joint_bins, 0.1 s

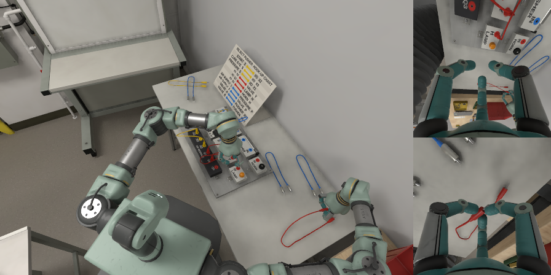R joints 94 66 -106 76 -113 94 -69, 491 -525 55, -1 2 -100, -65 -76 0, 12, tips 0 -16 132, 11 7 131, -10 7 130. L joints 94 8 -79 90 -120 109 52, 472 -80 200, -1 -21 -98, 100 7 -2, 29, tips 0 22 147, 20 -11 147, -20 -11 147. Torso joints 333. Base. Camera 0 -172 1044, 52 24 -82, 42 -91 0

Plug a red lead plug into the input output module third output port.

131 131 129 138 126 133 139 0 128 128 128 128 128 128 128 128 128 121 132 134 136 131 115 114 53 128 128 128 128 128 128 128 128 128 128 128 128 128
